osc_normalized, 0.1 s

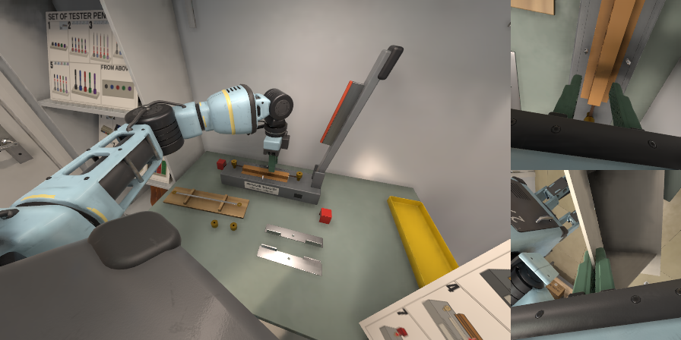R 353 -311 281, -41 28 -87, 72 -49 -50, 3. L 598 289 117, 0 -2 -100, 94 35 0, 38. Base. Head 37 39. Camera 174 51 483, 62 46 -63, 60 -80 0

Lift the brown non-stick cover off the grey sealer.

[0.000, 0.000, 0.000, 0.000, 0.000, 0.000, 0.99, 0.006, 0.014, 0.000, 0.000, 0.000, 0.000, 0.31, 0.000, 0.000, 0.000, 0.000, 0.000]
